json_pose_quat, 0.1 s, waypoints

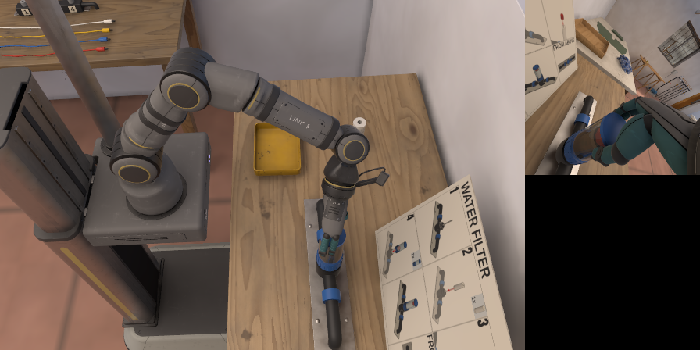R 465 -170 179, 0 0 -100, -38 -93 0, 46, tips 13 9 104, 18 68 105, 3 69 105. Base. Camera 364 -583 1053, -4 55 -83, 100 -2 -6
{"arm": {"position": [0.465, -0.170, 0.179], "rotation": [0.000, -0.981, 0.193, -0.002], "gripper": 0.046, "thumb": [0.013, 0.009, 0.104], "index": [0.018, 0.068, 0.105], "middle": [0.003, 0.069, 0.105]}, "base": [0.000, 0.000, 0.000]}

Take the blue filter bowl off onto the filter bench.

{"arm": {"position": [0.466, -0.168, 0.180], "rotation": [0.001, -0.994, -0.109, -0.002], "gripper": 0.031, "thumb": [0.014, 0.030, 0.101], "index": [0.018, 0.055, 0.103], "middle": [0.004, 0.061, 0.104]}, "base": [0.000, -0.001, 0.000]}
